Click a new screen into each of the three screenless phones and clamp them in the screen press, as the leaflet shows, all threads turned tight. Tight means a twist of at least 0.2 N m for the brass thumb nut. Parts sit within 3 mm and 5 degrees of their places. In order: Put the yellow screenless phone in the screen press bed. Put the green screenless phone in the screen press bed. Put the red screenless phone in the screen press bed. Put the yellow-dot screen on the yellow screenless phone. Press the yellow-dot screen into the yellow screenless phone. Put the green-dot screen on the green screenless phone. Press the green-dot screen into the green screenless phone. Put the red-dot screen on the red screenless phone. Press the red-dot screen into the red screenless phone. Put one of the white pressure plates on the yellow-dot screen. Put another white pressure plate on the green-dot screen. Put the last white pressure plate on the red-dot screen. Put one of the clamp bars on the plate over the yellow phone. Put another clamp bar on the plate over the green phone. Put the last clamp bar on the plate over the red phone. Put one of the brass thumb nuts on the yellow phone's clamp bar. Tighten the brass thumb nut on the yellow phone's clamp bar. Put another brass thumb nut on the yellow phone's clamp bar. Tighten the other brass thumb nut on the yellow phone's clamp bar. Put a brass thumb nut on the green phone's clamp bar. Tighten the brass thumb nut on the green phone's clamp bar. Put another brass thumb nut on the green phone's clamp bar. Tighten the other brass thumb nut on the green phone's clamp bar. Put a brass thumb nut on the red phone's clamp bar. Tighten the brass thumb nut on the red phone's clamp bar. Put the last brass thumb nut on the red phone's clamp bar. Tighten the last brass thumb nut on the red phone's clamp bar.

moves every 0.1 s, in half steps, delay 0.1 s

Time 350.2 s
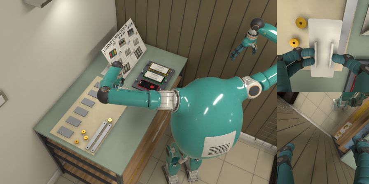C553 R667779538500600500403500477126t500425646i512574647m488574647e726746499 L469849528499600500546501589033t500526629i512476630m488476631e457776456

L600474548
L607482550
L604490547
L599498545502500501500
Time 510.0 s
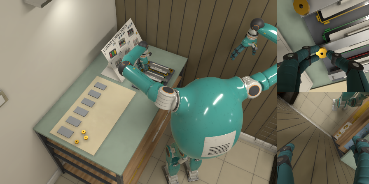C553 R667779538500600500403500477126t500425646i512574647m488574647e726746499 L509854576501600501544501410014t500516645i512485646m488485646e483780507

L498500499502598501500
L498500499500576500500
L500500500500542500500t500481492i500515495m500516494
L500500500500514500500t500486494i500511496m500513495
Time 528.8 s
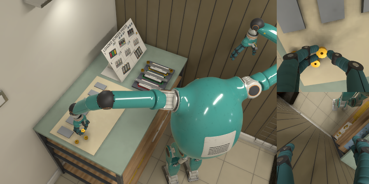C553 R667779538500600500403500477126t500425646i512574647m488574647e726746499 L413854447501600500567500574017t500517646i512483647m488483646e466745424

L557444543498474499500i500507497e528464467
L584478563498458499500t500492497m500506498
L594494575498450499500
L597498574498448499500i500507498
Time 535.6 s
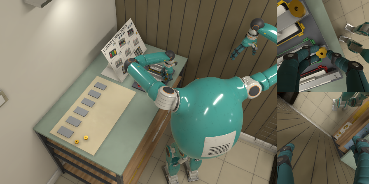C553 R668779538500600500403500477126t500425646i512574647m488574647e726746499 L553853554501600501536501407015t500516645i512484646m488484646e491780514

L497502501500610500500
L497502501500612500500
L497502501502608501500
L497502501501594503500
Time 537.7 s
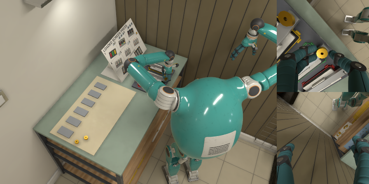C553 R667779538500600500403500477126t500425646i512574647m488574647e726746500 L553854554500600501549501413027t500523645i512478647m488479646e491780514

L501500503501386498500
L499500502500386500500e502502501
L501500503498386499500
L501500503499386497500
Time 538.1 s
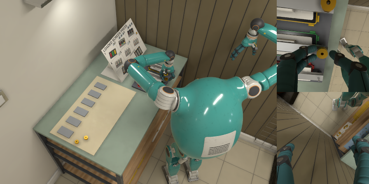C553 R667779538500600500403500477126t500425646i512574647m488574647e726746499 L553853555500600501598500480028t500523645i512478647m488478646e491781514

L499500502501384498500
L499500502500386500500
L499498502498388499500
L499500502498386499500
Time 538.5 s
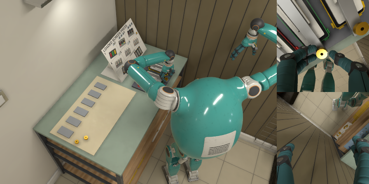C553 R667779538500600500403500477126t500425646i512574647m488574647e726746499 L553853555501600501579499561028t500523645i512478647m488478646e491784514

L497500501500384500500
L497500501500386500500
L497500501501386498500
L498500499501386498500e499506497
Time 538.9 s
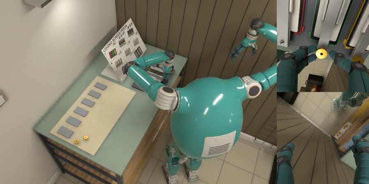C553 R667779538500600500403500477126t500425646i512574647m488574647e726746499 L553853555501600501505499600028t500523645i512478647m488478646e491787513

L498500499498386499500
L498498499498386499500
L499500497498384499500
L499500497501386498500
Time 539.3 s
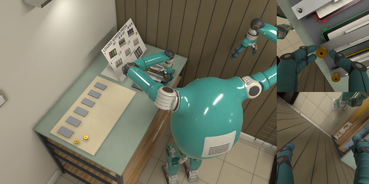C553 R668779538500600500403500477126t500425646i512574647m488574647e726746499 L552853555500600501428500569028t500523645i512478647m488478646e491789512

L498500499501386498500
L498500499498390499500
L501500498498404499500
L501500498500424500500
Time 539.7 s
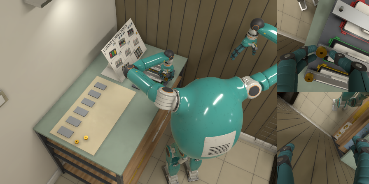C553 R667779538500600500403500477126t500425646i512574647m488574647e726746499 L552853555501600501400501496028t500523645i512478647m488478646e491792511

L500500500500456500500
hold
hold
L501500498500506500500t500496500i500505500m500503500
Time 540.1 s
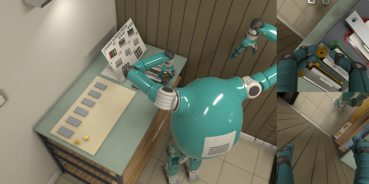C553 R667779538500600500403500477126t500425646i512574647m488574647e726746499 L552853555500600501403501476028t500523645i512478647m488478646e491793511

L500500500500516500500t500495500m500504500
L500500500500542500500t500495500i500505500
L499500502502568501500t500495500i500501499m500504500
L499500502502592501500t500495500m500504500e499480504
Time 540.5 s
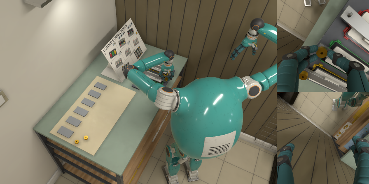C553 R668779538500600500403500477126t500425646i512574647m488574647e726746499 L552853555501600501400500507019t500518646i512482647m488482646e491792511

L499500502499606502500t500496499i500505499m500502500
L501500503499612502500t500488495i500513496m500508497
L502502501500614500500t500481490i500519493m500516493
L502500501502614501500t500481490
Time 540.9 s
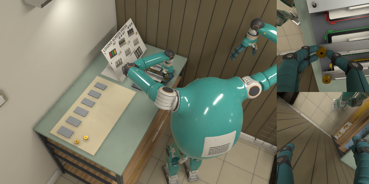C553 R668779538500600500403500477126t500425646i512574647m488574647e726746499 L552853555501600501437500578015t500516645i512483646m488483646e491788512

L502500501502614501500t500480490i500518493m500516494
L502500501499614502500t500480490
L501500498499614502500
L501500498502614501500
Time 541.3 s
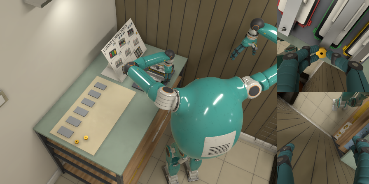C553 R668779538500600500403500477126t500425646i512574647m488574647e726746499 L553853555500600501517499598014t500515645i512484646m488484646e491786513

L501500498502614501500
L501500498502614501500
L501500498500614500500
L499500497499614502500
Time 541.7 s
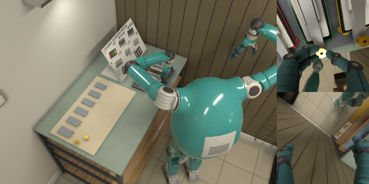C553 R668779538500600500403500477126t500425646i512574647m488574647e726746499 L553853555501600501585499552014t500515645i512484646m488484646e491784514

L499500497502616501500
L499500497502614501500e497484501
L498500499500614500500
L498500499499614502500
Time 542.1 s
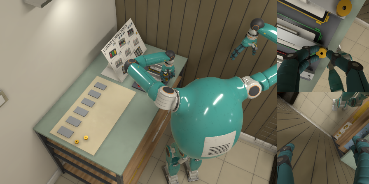C553 R668779538500600500403500477126t500425646i512574647m488574647e726746499 L553853554500600501595500469014t500516645i512484646m488484646e491781514

L498500499502614501500
L498500499500614500500
L498500499500614500500
L497500501500614500500
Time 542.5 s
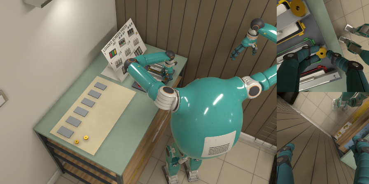C553 R667779538500600500403500477126t500425646i512574647m488574647e726746499 L553853554501600501539501408014t500516645i512484646m488484646e491780514

L497500501502614501500
L497500501502614501500
L497500501499612502500
L497500501499598502500
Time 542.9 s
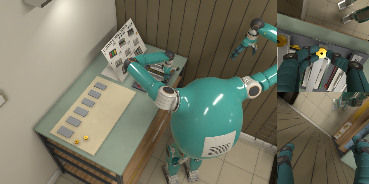C553 R667779538500600500403500477126t500425646i512574647m488574647e726746499 L552853554501600501456501410014t500515645i512484646m488484646e491778514

L499500502500576500500
L500500500500542500500e502490501
L500500500500514500500
hold
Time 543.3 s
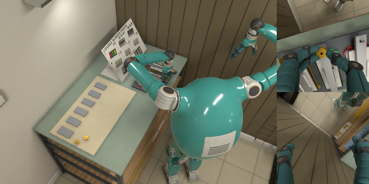C553 R667779538500600500403500477126t500425646i512574647m488574647e726746499 L552853554501600501427501431014t500515645i512484646m488484646e491777514

L500500500500500500500
Lt500484493i500513496m500511496
L500500500500496500500t500495498i500504499m500504499
L500500500500488500500t500501500i500499500m500499500
L500500500500462500500t500502500i500498500m500498500
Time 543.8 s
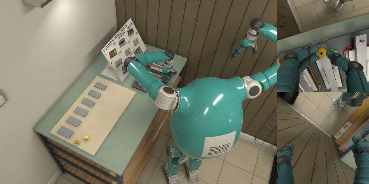C553 R667779538500600500403500477126t500425646i512574647m488574647e726746499 L552853554501600501429501430016t500516645i512484647m488483646e491777514

L501500498500434500500t500503500i500497500m500497500
L503500499500410500500t500503500i500497500m500497500
L502500501500392500500
L502502501498386499500m500499500
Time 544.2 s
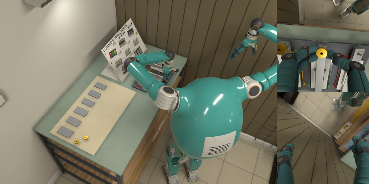C553 R667779538500600500403500477126t500425646i512574647m488574647e726746499 L552853554500600501476501403023t500520645i512480647m488480646e491778514

L502502501499386497500t500502500i500499500
L502500501501386498500t500502500i500499500m500499500
L502498501500386500500t500502500i500499500
L504500501500386500500e501502503
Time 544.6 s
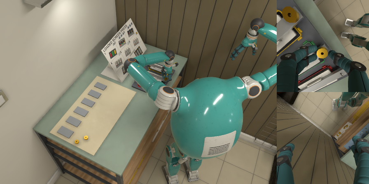C553 R667779538500600500403500477126t500425646i512574647m488574647e726746499 L553853554501600501558501418026t500522645i512479647m488479646e491780514

L501500503500386500500
L501500503499386497500
L501498503501386498500
L499500502500386500500
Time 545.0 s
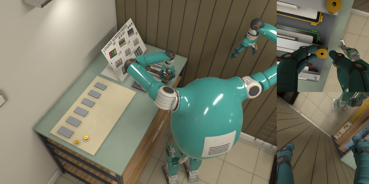C553 R668779538500600500403500477126t500425646i512574647m488574647e726746499 L553853555501600501600499490027t500523645i512478647m488479646e491782514

L499500502498384499500
L499500502498386499500
L499500502500386500500
L497500501501386498500
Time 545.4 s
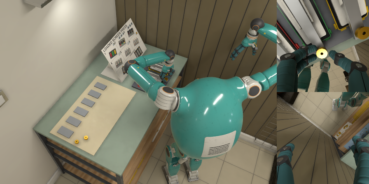C553 R668779538500600500403500477126t500425646i512574647m488574647e726746499 L553853555500600501572499569027t500523645i512478647m488479646e491784514

L497500501501386498500
L497500501500386500500e499504497
L498502499498386499500
L498500499498386499500
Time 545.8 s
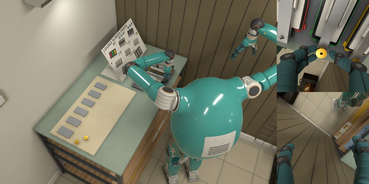C553 R667779538500600500403500477126t500425646i512574647m488574647e726746499 L552853555500600501495499600027t500523645i512478647m488479646e491786513

L498500499498386499500
L498500499501386498500
L499502497501386498500
L499500497500388500500
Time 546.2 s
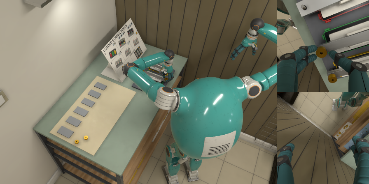C553 R667779538500600500403500477126t500425646i512574647m488574647e726746499 L552854555501600501421500561027t500523645i512478647m488479646e490790512

L499500497498390499500
L500500500499404497500
L500500500500422500500
L501500498500456500500
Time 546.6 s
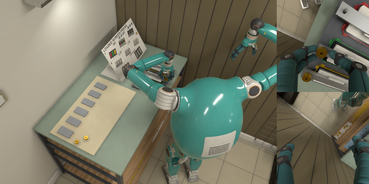C553 R667779538500600500403500477126t500425646i512574647m488574647e726746499 L552853555501600501401501489027t500523645i512478647m488479646e491793511

L501500498500486500500
hold
hold
L500500500500506500500t500496501i500505500m500504501
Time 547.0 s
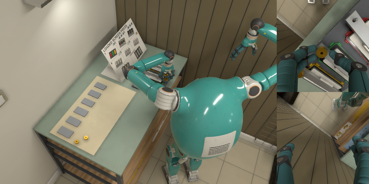C553 R667779538500600500403500477126t500425646i512574647m488574647e726746499 L552853554500600501403501477027t500523645i512478647m488479646e491793511

L500500500500516500500e499490502
L499500502500540500500t500495500i500505500m500505500
L499500502500568500500t500494500m500506500
L499500502499592502500t500494500i500501500m500506500
